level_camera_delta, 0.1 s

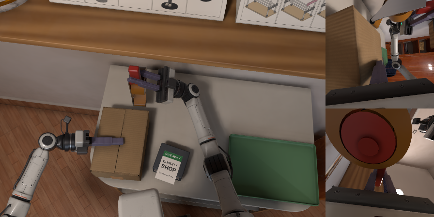R -99 903 495, -81 -59 -2, -7 14 -99, 22. L -157 1112 323, 96 28 9, 28 -96 2, 0. Base. Camera 1239, 1 92 38, 100 -1 0

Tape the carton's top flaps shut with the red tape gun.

R465523498500500499478 L500507501499499502500 B500500500
